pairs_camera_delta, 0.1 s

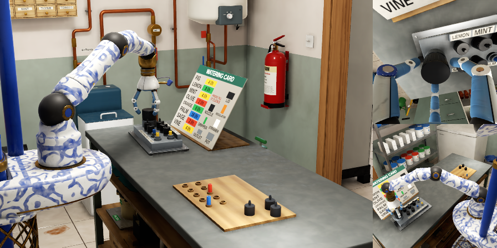R -155 -57 2259, 1 97 25, -38 24 -89, 68, tips 0 -42 146, 37 22 146, -36 21 147. Base. Camera 620, -2 -97 -25

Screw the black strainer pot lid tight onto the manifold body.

position x=-1 y=+1 z=+1 grip=-5 thumb thumb_x=+0 thumb_y=+4 thumb_z=+0 index index_x=-3 index_y=-2 index_z=+0 middle middle_x=+4 middle_y=-3 middle_z=-1 | base forward=+0 left=+0 turn_left=+0.0
